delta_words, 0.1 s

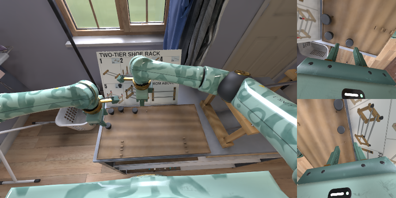R -32 470 343, -4 99 10, -5 -10 99, 43. L -206 503 254, 1 100 9, 8 9 -99, 45. Base. Camera 595, 0 81 59, 100 0 0

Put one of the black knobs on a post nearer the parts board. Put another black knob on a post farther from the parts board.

R left 37 down 34 near 4 tipnear 4 tipright 2 L right 2 down 6 near 4 tipnear 4 B500500500
